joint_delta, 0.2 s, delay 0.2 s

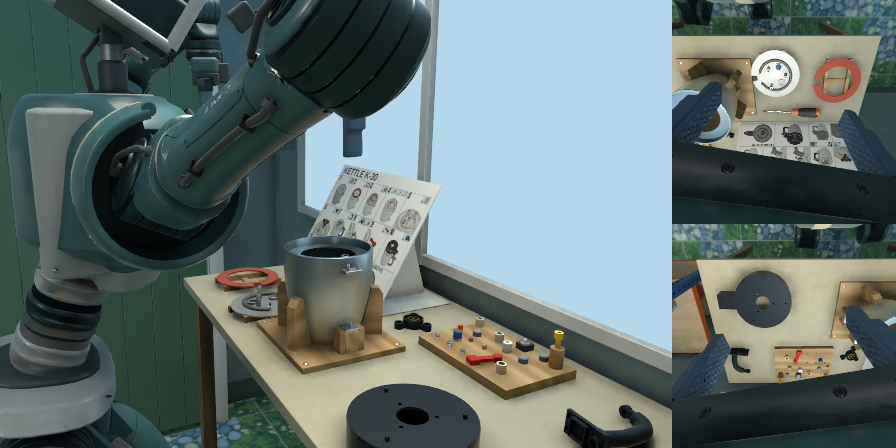R joints 156 66 -99 128 -37 110 -122, 219 -243 1163, 3 1 -100, -22 97 0, 110. L joints 156 65 -100 128 -37 110 -123, 221 246 1163, 3 0 -100, 23 97 0, 110. Torso joints 342. Base. Camera -59 -824 1207, 45 87 -21, 89 -46 1

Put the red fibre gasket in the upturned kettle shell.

R499499500499499499500500 L499500500500499500499500 B509504497
